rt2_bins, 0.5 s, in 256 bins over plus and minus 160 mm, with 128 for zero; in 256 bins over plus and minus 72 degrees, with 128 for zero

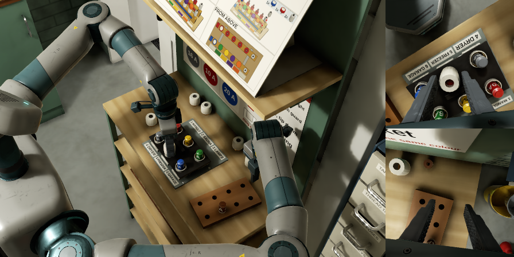R 627 -245 91, 9 0 -100, -5 -100 0, 56. L 496 53 72, 2 -1 -100, 43 90 0, 47. Base. Camera 54 -696 1202, 37 52 -77, 81 -59 -1

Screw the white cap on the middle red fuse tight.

0 128 128 128 128 128 128 143 128 128 128 128 129 234 161 128 128 128
